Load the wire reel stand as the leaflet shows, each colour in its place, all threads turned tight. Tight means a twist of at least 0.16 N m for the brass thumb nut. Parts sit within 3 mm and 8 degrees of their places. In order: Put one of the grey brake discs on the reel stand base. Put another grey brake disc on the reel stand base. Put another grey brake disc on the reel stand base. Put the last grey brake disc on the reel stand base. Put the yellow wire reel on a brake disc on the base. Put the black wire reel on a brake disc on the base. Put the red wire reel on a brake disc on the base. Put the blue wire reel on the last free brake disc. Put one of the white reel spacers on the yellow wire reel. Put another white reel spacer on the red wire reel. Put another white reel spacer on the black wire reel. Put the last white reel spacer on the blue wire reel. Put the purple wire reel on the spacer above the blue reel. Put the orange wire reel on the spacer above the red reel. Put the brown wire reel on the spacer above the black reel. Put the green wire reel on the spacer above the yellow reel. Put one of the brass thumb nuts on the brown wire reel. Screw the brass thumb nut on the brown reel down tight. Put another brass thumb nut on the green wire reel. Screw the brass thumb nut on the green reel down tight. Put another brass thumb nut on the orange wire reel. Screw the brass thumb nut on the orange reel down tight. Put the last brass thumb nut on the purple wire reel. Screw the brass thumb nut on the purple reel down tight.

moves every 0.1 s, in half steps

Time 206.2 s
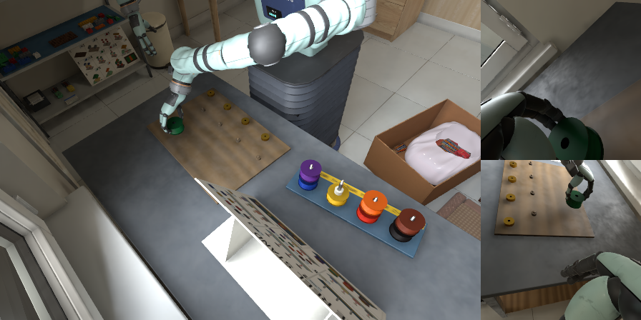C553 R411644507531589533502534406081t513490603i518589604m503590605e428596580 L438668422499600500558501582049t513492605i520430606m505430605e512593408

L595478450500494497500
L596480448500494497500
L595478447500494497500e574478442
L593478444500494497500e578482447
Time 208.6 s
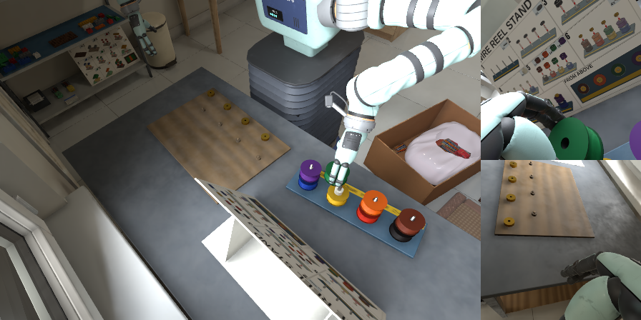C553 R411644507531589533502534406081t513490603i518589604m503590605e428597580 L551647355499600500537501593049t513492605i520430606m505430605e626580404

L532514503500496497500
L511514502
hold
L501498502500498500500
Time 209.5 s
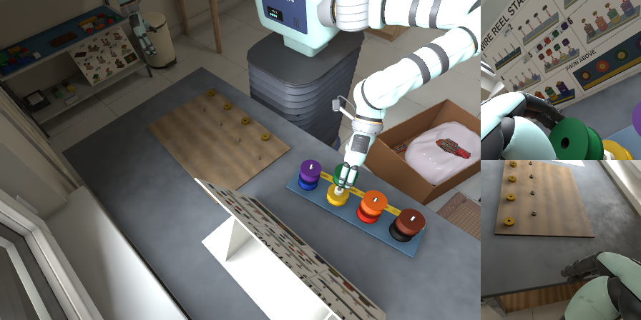C553 R411644507531589533502534406081t513490603i518589604m503590605e428597580 L555650355500600500535500594049t513492605i520430606m505430605e627580406

hold
L500496503
hold
hold
L501502502
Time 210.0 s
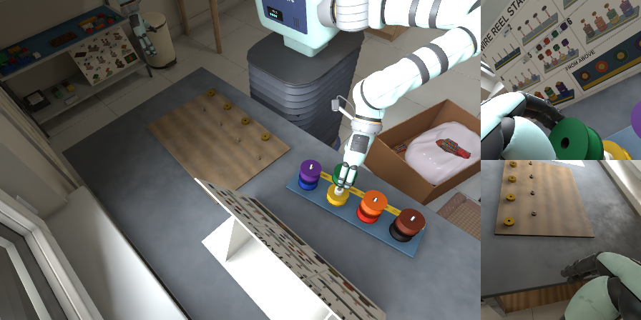C553 R411644507531589533502534406081t513490603i518589604m503590605e428597580 L555650355500600500535500594049t513492605i520430606m505430605e627580406

L501508502
L501512502
L501516502
L501516502
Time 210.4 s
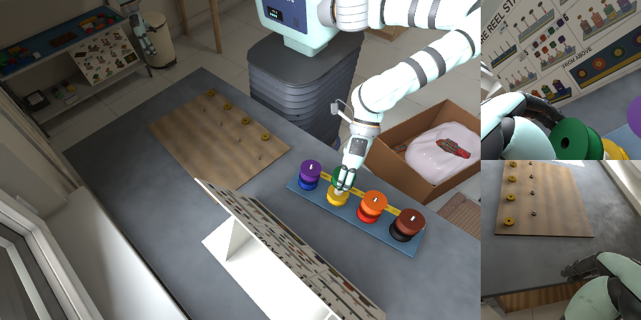C553 R411644507531589533502534406081t513490603i518589604m503590605e428597580 L554654355500600500535500594049t513492605i520430606m505430605e626580404

L501510502
L501504502
hold
hold
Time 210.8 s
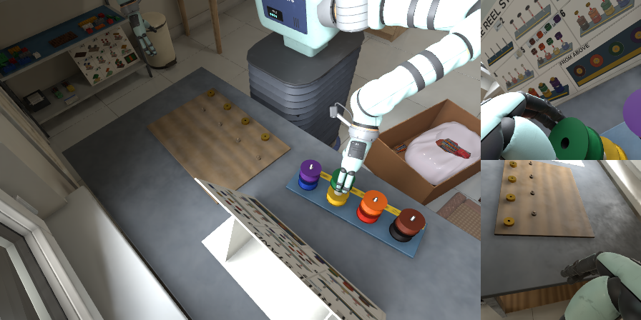C553 R411644507531589533502534406081t513490603i518589604m503590605e428597580 L555656355500600500535500594049t513492605i520430606m505430605e625580404

hold
L501514502
L501530502
L501528502
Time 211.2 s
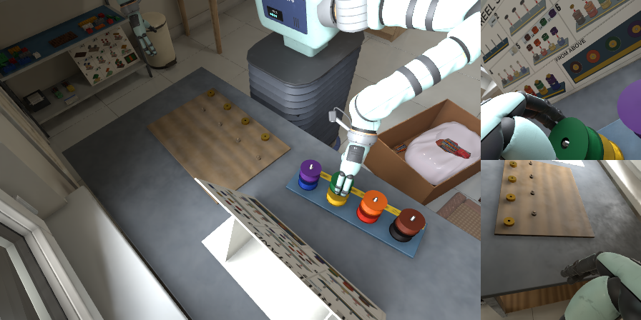C553 R411644507531589533502534406081t513490603i518589604m503590605e428597580 L554661355500600500535500594049t513492605i520430606m505430605e624580402

L501518502t501489499i500505499m499506499
L501508502t500496500i500502500m500502500
Lt500501500i500499500m500499500
Lt500501500i500499500
Lt500502500i500498500m500498500
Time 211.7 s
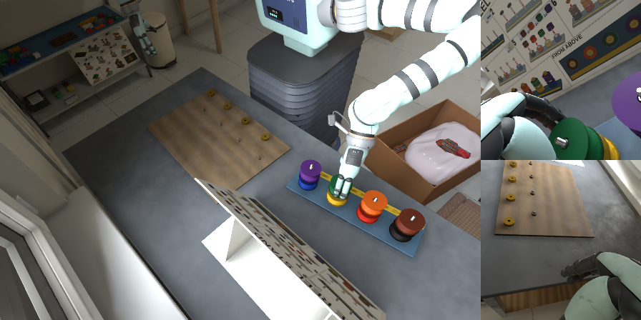C553 R411644507531589533502534406081t513490603i518589604m503590605e428597580 L555663355500600500535500594053t513494605i521428606m505428606e623580401

Lt500502500i500497500m500497500
Lt500504500i500496500m500496500
Lt500503500i500498500
hold
hold
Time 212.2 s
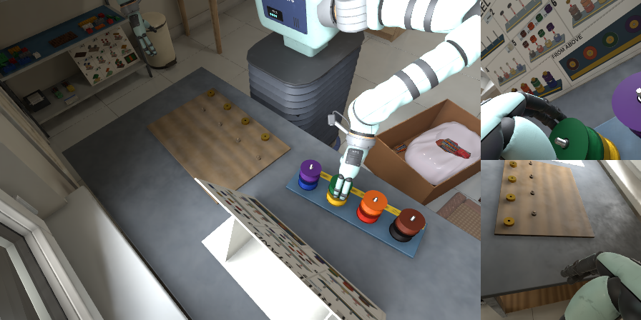C553 R411644507531589533502534406081t513490603i518589604m503590605e428597580 L554663355500600500535500594060t513497605i521425606m505424606e623580401

L497474502500494500500i499499500
L489454508500488500500
L463460530500484500500
L434474552500480500500t500498500i500502500m500503500
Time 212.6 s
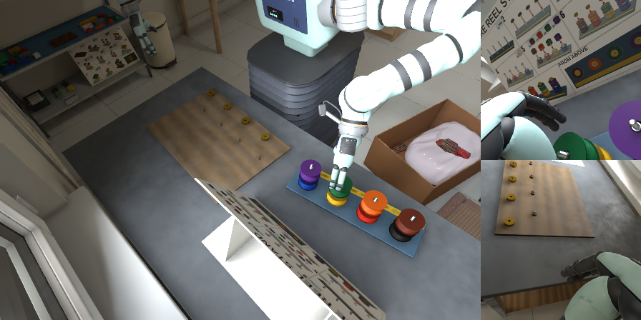C553 R411644507531589533502534406081t513490603i518589604m503590605e428597580 L548656360500600500525500597060t513497605i520424606m505424606e622580400

L420486564500478500500t500492500i500507500m500508500
L421492568500478500500t500489500i500511500m500510500e409488441
L425494570500480500500t500496500i500501500m500502500e389482445
L429492575500480500500t500501500i500500499m500502500
